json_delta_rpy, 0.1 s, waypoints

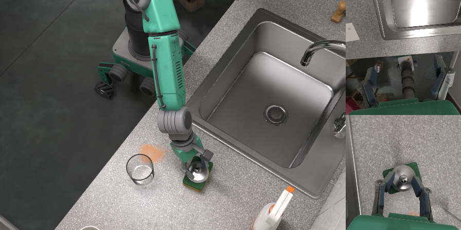R 588 -636 227, 40 -18 -90, -43 -90 -1, 42. L 471 -55 371, 0 0 -100, 0 -100 0, 116. Camera 736 -965 1403, -23 35 -91, 89 46 -5

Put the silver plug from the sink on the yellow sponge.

{"right": {"position": {"x": -1.4, "y": 0.8, "z": 4.4}, "rotation": {"roll": -0.1, "pitch": -0.1, "yaw": 0.0}}, "left": {"position": {"x": -0.2, "y": 0.0, "z": 0.0}, "rotation": {"roll": -0.1, "pitch": -0.1, "yaw": 0.0}}}
